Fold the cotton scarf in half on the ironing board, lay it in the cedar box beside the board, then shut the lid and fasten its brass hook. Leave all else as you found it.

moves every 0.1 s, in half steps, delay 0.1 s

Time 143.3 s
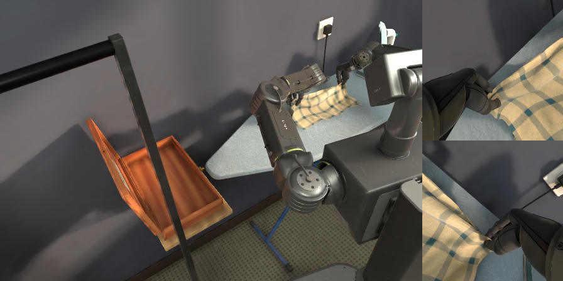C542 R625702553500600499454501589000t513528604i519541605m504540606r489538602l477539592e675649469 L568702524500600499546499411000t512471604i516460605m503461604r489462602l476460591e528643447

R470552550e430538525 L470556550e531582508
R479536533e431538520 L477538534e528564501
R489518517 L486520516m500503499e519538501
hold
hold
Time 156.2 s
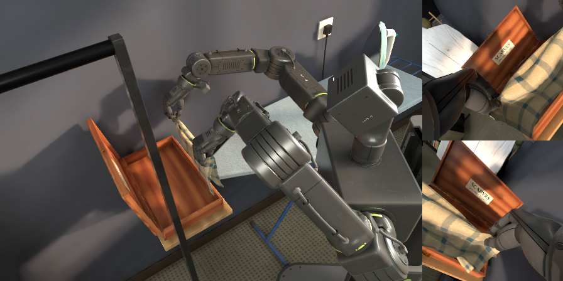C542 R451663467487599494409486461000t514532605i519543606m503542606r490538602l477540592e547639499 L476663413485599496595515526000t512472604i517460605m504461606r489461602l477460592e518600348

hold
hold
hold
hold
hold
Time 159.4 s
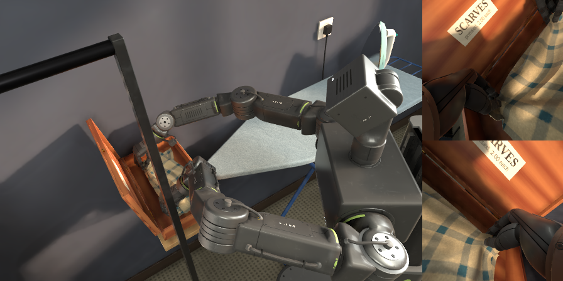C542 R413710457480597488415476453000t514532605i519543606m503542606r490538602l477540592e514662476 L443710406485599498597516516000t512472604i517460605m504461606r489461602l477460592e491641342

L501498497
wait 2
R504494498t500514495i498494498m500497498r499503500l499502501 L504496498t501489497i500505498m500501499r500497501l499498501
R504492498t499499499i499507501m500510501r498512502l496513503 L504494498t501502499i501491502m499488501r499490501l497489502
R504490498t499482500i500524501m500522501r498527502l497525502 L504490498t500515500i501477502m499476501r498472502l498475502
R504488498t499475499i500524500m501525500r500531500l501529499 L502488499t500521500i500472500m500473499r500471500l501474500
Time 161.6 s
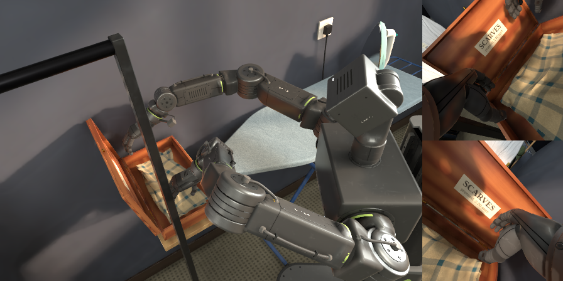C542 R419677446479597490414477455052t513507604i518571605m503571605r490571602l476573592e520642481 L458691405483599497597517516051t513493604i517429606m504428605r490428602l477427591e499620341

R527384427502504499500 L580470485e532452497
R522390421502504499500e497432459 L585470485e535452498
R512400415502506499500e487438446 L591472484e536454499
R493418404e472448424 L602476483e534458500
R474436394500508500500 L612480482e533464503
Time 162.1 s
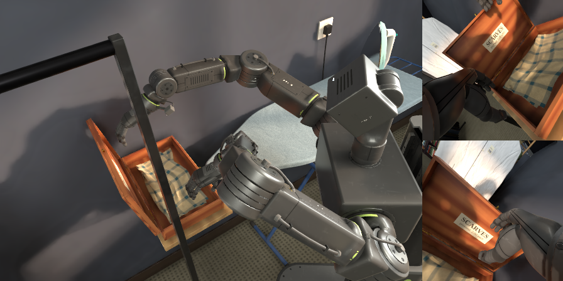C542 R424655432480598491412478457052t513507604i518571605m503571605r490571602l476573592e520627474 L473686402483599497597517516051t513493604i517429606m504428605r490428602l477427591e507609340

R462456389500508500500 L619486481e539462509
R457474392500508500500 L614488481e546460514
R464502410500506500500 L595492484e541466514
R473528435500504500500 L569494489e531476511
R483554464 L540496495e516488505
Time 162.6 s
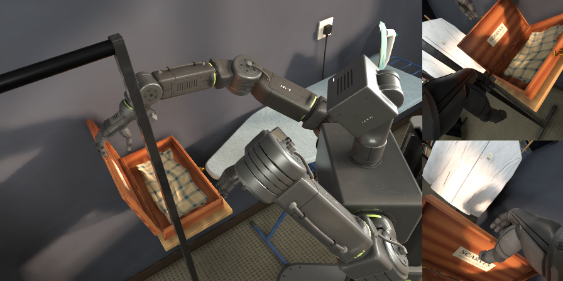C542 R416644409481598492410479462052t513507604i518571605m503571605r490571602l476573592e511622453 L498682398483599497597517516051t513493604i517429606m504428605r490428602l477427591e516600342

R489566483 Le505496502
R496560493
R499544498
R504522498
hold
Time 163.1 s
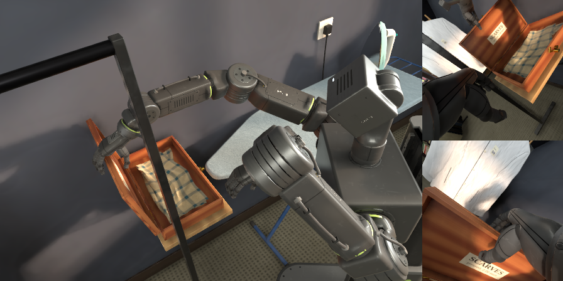C542 R413656404481598492409479463052t513507604i518571605m503571605r490571602l476573592e509626451 L503681398484599497597516516051t513493604i517429606m504428605r490428602l477427591e518598343

R504502498
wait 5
L502500499
hold
hold
R511496512501502502500t500495500i500505500m500505500r500506500l501503499 Lt500505500i500494500m500495500r500494500l500496500
R526494527500504504500t500490500i500511500m500511500r500511500l501507498 Lt500511500i500489500m500489500r500489500l501492498
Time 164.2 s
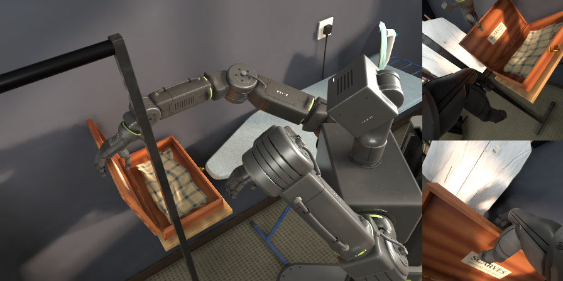C542 R413657404481598492409479463052t513507604i518571605m503571605r490571602l476573592e509626452 L503682398484599497597516516051t513493604i517429606m504428605r490428602l477427591e518598343

R549492547497504511500t500485500i500515500m500516500r500513500l500511496 Lt500516499i500484499m500484500r500484500l500489496
R572494560493504517500t500486499i500512499m500514500r500513500l500509496 L503498501t500513499i500488499m500487500r500489500l500491496
R591502566491502523500i500507499r500509500l499509495 Lt500508499i500493499r500492499l499493496
R600510563489500526500e593480614
R604520556486500530500i500502499l499503498e594502611
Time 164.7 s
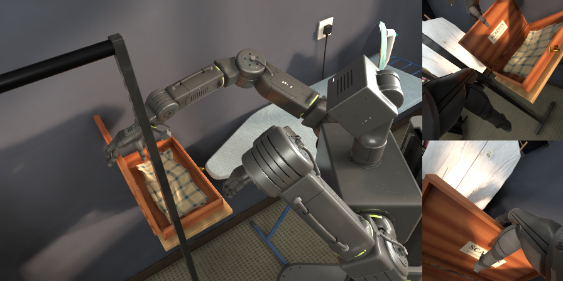C542 R421656412473596491410472466081t512491604i518587605m503588605r490587603l477585587e519622468 L503682398484599497597516516080t513509604i518412605m504412606r490412603l477415587e518598343

R603530550485498532500i500502499l499500500e588538612
R599542547487498532500l500499500
R593554544487498532500
R585564541487498532500i500502499
R576572537487498532500
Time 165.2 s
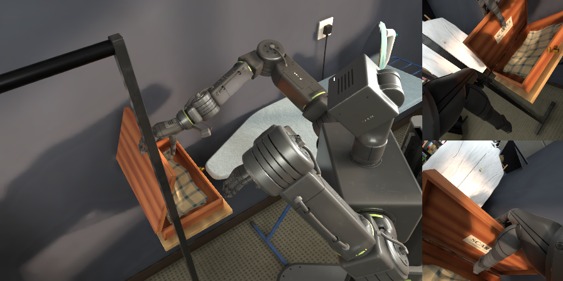C542 R441662424452586483420449470081t513489603i518587605m503590605r490590602l477586587e538631492 L503681398484599497597516516080t513511603i518411604m504411606r490410602l477415587e518598343

R568582535487500532500
R561590531488500529500
R551596525489500526500t500502501
R542594521491500523500
R534580514494498519500t501502501
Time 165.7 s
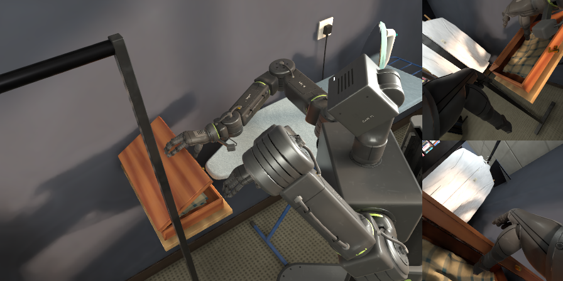C542 R457680432432569475435428476081t512488603i517585605m503590605r490590602l477585587e552656504 L503681398484599497597516516080t513511603i518411604m504411606r490410602l477415587e518598343

R529562512496498513500t501503501
R525540509
R526524511497500504500
R524514512
R524510512
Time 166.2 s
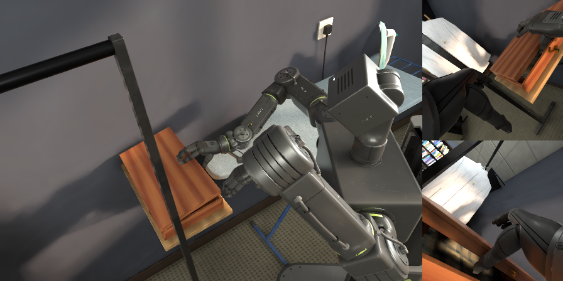C542 R463692436426562472443421478081t513489603i517585605m503590605r490590602l477585587e559665505 L503682398484599497597516516080t513511603i518411604m504411606r490410602l477415587e518598343

R521508509
R517508507
R511506503t500499500
hold
hold
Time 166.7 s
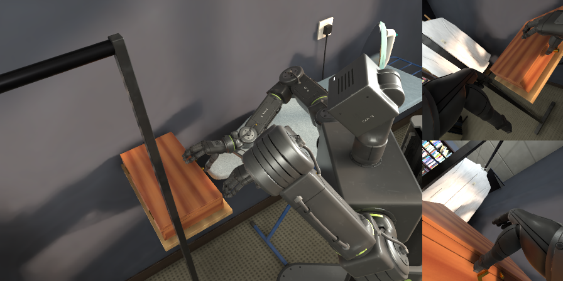C542 R467695438426561472443421478081t513490603i517585605m503590605r490590602l477585587e563665506 L503681398484599497597516516080t513511603i518411604m504411606r490410602l477415587e518598343

hold
hold
hold
hold
R499498498
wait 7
R504518503
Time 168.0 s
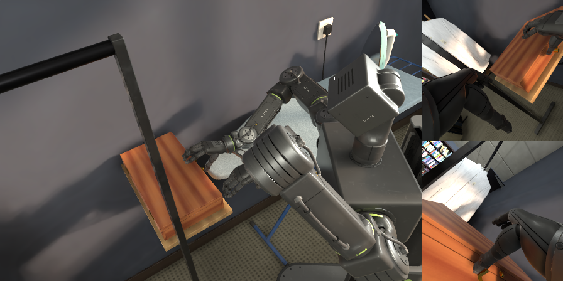C542 R467695438426561472443421478081t513489603i517585605m503590605r490590602l477585587e563665506 L503681398484599497597516516080t513511603i518411604m504411606r490410602l477415587e518598343

R502536508e495506498
R498550517e492508497
R490550523
R486536525
R483516524
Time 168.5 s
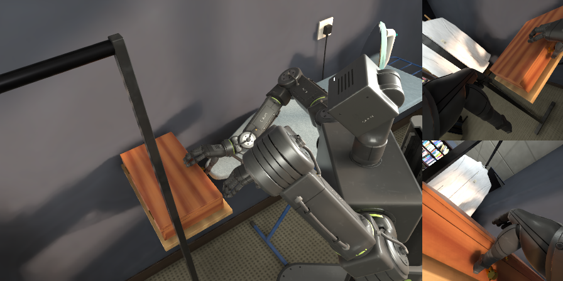C542 R466703441426561472443421478081t513489603i517585605m503590605r490590602l477585587e562666506 L503682398484599497597516516080t513511603i518411604m504411606r490410602l477415587e518598343

R487492518502500499500
R490478514
R495472512
R495470512t497501500
R495474512
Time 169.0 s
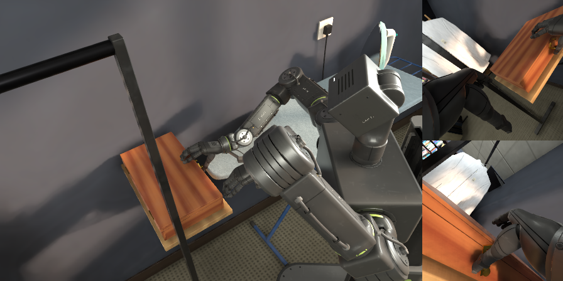C542 R463701445427562472442421478081t515489603i517585605m503590605r490590602l477585587e563665506 L503681398484599497597516516080t513511603i518411604m504411606r490410602l477415587e518598343

R494478510
R496486505t497501500
R500492500t499501500
Rt499501500
hold
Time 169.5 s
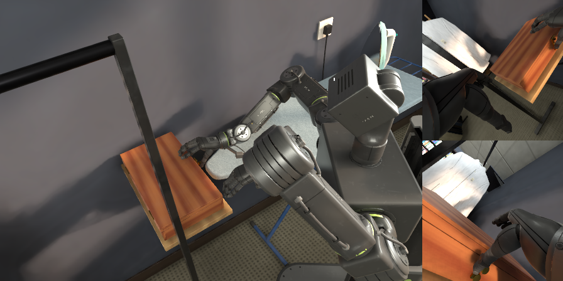C542 R462698447427562472442421478081t513489603i517585605m503590605r490590602l477586587e564664506 L503682398484599497597516516080t513511603i518411604m504411606r490410602l477415587e518599343

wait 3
R511498499
R522496502t498502500
R539486506500498500500
R555472510t499500500
R567454512t501499501
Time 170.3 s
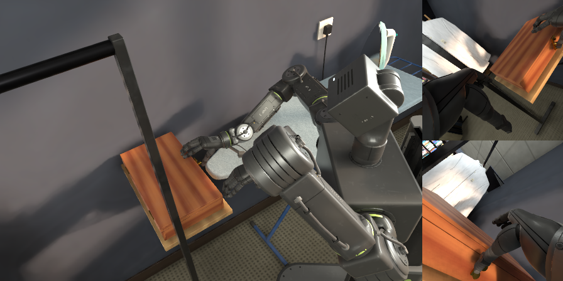C542 R465698448426562472442421478081t512490603i518586605m503590605r490590602l477586587e567663507 L503682398484599497597516516080t513511603i518411604m504411606r490410602l477415587e518598343

R574440516501500497500
R572432517
R567432517502498495500
R554444512
R538460507
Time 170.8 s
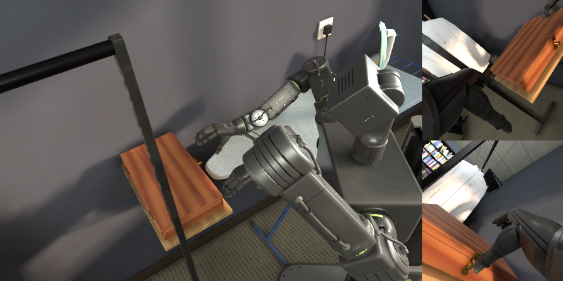C542 R479686452428563473441423477081t513490603i518586605m503590605r490590602l477587586e586657507 L503681398484599497597516516080t513511603i518411604m504411606r490410602l477415587e518599343

R521476501
R510490497500500500500
R504496498
hold
hold
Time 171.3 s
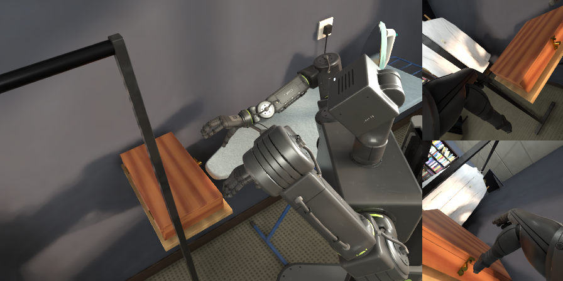C542 R484681453428564472440423477081t513490603i518586605m503590605r490590602l477587586e593654505 L503681398484599497597516516080t513511603i518411604m504411606r490410602l477415587e518599343

hold
hold
hold
hold
hold
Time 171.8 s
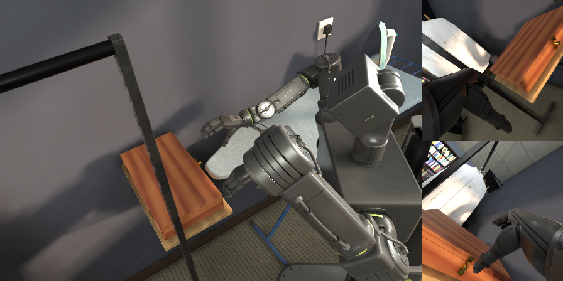C542 R484681453428564472440423477081t513490603i518586605m503590605r490590602l477587586e593654505 L503681398484599497597516516080t513511603i518411604m504411606r490410602l477415587e518599343

hold
hold
hold
hold
hold
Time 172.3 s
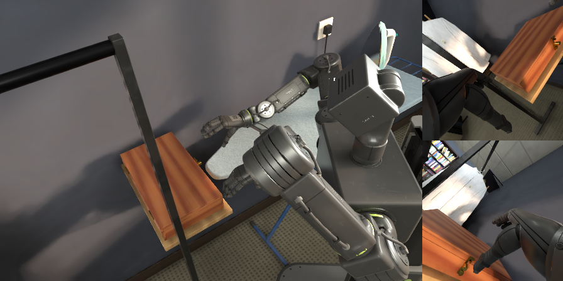C542 R484681453428564472440423477081t513490603i518586605m503590605r490590602l477587586e593654505 L503681398484599497597516516080t513511603i518411604m504411606r490410602l477415587e518599343

done
